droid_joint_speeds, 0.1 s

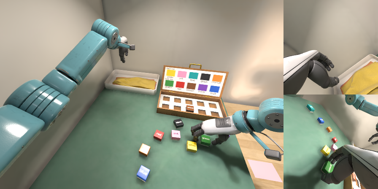R joints 82 74 -86 123 89 -45 -30, 431 -237 23, 14 -4 -99, 31 95 0, 46, tips 15 16 125, 22 77 125, 4 77 126. L joints 88 2 -41 46 22 -61 25, 781 87 193, 33 -4 -94, -94 10 -33, 33, tips 15 -23 124, 21 -71 125, 4 -71 125. Torso joints 256. Base. Head 0 40. Camera 174 0 460, 76 0 -64, 0 -100 0

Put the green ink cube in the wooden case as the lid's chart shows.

[0.00, 0.00, 0.00, 0.00, 0.00, 0.00, 0.00, 0.62, 0.000, 0.020, 0.000, 0.000, -0.020, 0.000, 0.000, -0.020, 0.000, 0.00, 0.00, 0.00, 0.00, 0.00, 0.00, 0.00, 0.66, 0.000, 0.000, 0.000, 0.000, 0.000, 0.000, 0.000, 0.000, 0.000, 0.000, 0.000, 0.000, 0.00, 0.00, 0.00]
